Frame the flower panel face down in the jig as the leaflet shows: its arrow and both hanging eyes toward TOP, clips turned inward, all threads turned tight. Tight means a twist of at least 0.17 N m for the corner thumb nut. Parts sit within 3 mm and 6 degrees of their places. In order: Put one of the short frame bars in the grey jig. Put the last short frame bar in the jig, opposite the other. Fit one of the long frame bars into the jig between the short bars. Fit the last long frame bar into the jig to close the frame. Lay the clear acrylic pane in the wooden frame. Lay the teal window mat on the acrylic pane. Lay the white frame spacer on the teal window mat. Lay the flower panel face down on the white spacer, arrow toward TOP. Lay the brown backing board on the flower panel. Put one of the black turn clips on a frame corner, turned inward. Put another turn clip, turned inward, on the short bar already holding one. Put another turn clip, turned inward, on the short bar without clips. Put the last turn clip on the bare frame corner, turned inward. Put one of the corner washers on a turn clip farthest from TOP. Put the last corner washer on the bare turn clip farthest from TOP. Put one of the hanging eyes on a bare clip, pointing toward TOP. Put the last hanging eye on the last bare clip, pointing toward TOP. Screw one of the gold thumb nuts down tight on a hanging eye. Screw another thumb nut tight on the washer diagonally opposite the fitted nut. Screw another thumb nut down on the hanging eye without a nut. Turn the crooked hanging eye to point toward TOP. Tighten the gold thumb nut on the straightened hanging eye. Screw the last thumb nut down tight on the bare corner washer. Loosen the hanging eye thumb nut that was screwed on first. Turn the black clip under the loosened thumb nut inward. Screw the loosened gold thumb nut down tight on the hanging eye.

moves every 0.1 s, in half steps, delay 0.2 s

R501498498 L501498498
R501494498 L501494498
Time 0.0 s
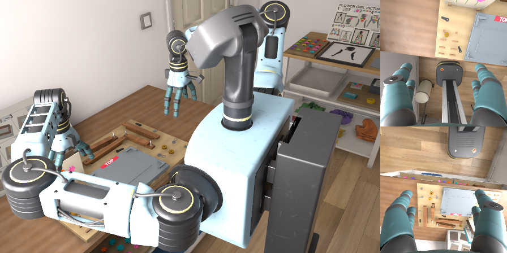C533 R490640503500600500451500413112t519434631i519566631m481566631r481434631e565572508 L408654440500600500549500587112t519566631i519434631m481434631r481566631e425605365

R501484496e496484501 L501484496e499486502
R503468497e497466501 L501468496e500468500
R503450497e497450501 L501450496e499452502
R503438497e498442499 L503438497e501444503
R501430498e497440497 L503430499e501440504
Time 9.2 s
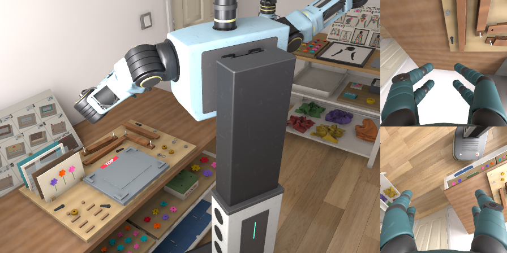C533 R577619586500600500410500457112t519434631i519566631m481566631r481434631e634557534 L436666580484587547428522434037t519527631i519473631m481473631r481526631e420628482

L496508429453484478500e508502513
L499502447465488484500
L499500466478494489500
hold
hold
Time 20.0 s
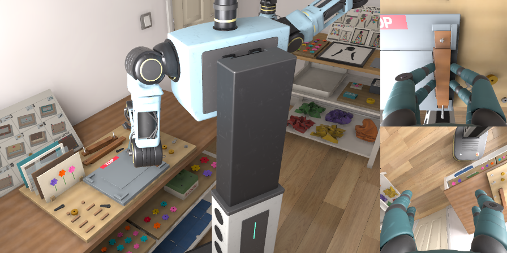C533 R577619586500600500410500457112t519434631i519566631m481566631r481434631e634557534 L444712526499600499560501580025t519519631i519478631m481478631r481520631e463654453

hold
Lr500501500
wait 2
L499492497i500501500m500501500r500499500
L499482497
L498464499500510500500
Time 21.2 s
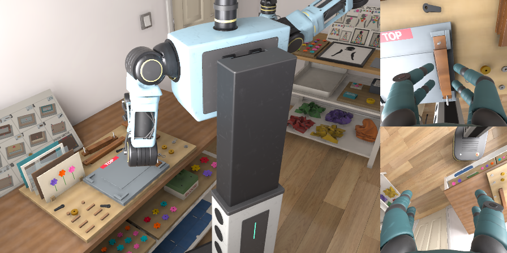C533 R577619585500600500410500457112t519434631i519566631m481566631r481434631e634557534 L442702528499600499574502568035t519526631i519475631m481475631r481525631e459653453

L381442568501604498500
L375444570501606498500
L373446572501606498500
L374446570503606499500
L381448566503600499500
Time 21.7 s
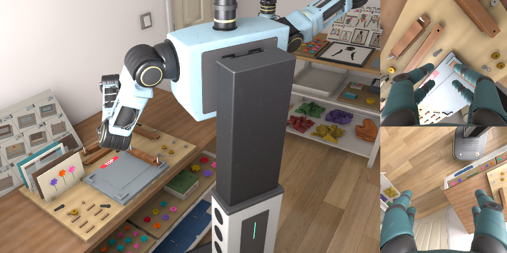C533 R577619586500600500410500457112t519434631i519566631m481566631r481434631e634557534 L418689542500600499600500498035t519526631i519475631m481475631r481525631e437646466

L394452560503592499500
L418464544502570501500
L443476532502548501500
L472486516501526503500
L490494505
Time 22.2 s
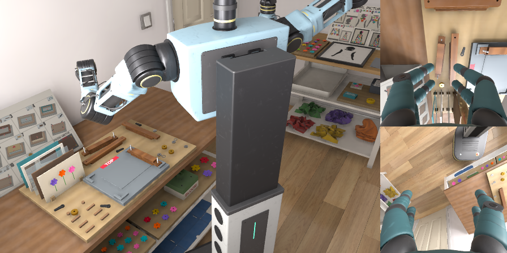C533 R577619586500600500410500457112t519434631i519566631m481566631r481434631e634557534 L395679555501600499577499436035t519526631i519475631m481475631r481525631e423631483

hold
hold
hold
hold
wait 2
L501500498
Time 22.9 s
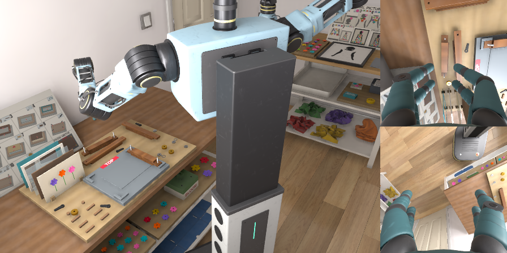C533 R577619585500600500410500457112t519434631i519566631m481566631r481434631e634557534 L393678556500600500571500430035t519526631i519475631m481475631r481525631e422628485

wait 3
R501502496 L501502498
R501514496e499516502 L501514498e497512501
R501530496e499532502 L501530498e497530501
R501548498e499550504 L501548498e500546500
R501560498e501556504 L501560498e502554501
R501562498e501556504 L501562498e504554501
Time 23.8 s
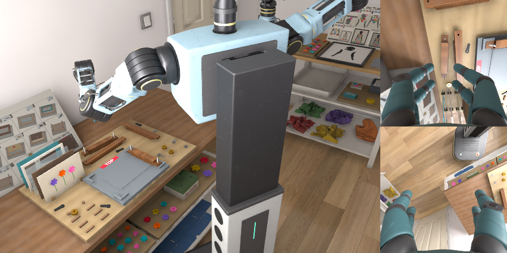C533 R577622585500600500410500457112t519434631i519566631m481566631r481434631e634560534 L393682556500600499571500430035t519526631i519475631m481475631r481525631e422630485

R499558496e499554504 L501558498e502552501
R499552496e499552504 L501552498e501552503
R501550496e499552502 L501550498e499552502
R501550498e499554502 L501550498e499552502
R501548498e499554502 L501548498e499552502
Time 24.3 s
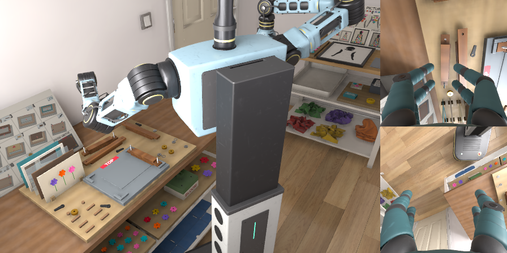C533 R577636585500600500410500457112t519434631i519566631m481566631r481434631e634571534 L393695556500600500571500430035t519526631i519475631m481475631r481525631e422641485

R501538498e499552502 L501538498e497550501
R501522498e499536502 L501522498e499534502
hold
hold
hold
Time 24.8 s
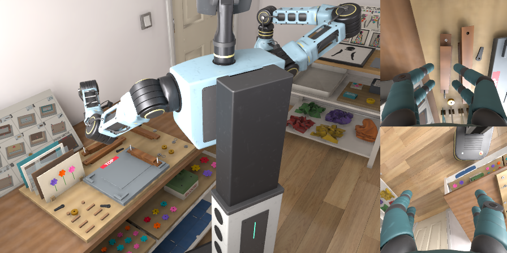C533 R577644586500600500410500457112t519434631i519566631m481566631r481434631e634582534 L393703556500600500572500430035t519526631i519475631m481475631r481525631e421652485

L501510496
L499520496
L499534496
L501544496502500501500
L502548494
L501544496
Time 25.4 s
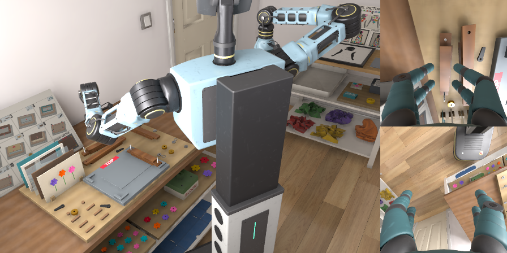C533 R577644586500600500410500457112t519434631i519566631m481566631r481434631e634583534 L393706556500600499571499430035t519526631i519475631m481475631r481525631e422653485

L501534498
L501522498
L501512498
hold
hold
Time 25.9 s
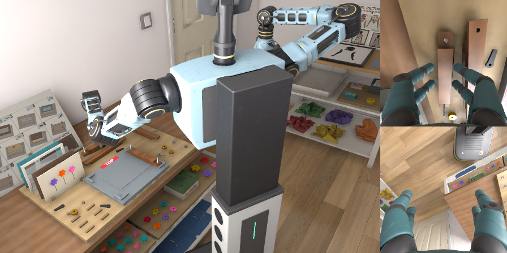C533 R577644586500600500410500457112t519434631i519566631m481566631r481434631e634583534 L393715556500600500571500430035t519526631i519475631m481475631r481525631e424655486

Lt500496500i500506500m500505500r500495500
hold
Lt500496500i500506500m500505500
Lt500496500i500506500m500505500r500495500
Lt500496500i500506500m500505500r500495500
